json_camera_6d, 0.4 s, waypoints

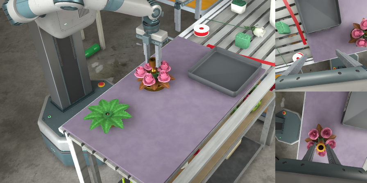R 68 -129 1563, 7 74 67, 80 36 -48, 43. L 238 -328 1697, 7 74 67, -73 49 -47, 128. Base. Camera 1086, -7 -74 -67
{"right": {"position": [0.068, -0.129, 1.563], "rotation": [0.599, -0.567, 0.565, 0.797, 0.360, -0.484], "gripper": 0.043}, "left": {"position": [0.238, -0.328, 1.697], "rotation": [0.682, 0.454, -0.574, -0.728, 0.494, -0.475], "gripper": 0.128}, "base": [0.000, 0.000, 0.000]}

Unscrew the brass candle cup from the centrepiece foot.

{"right": {"position": [0.067, -0.129, 1.563], "rotation": [0.605, -0.564, 0.563, 0.793, 0.364, -0.487], "gripper": 0.025}, "left": {"position": [0.238, -0.327, 1.697], "rotation": [0.682, 0.453, -0.574, -0.728, 0.495, -0.474], "gripper": 0.128}, "base": [0.000, 0.000, 0.000]}
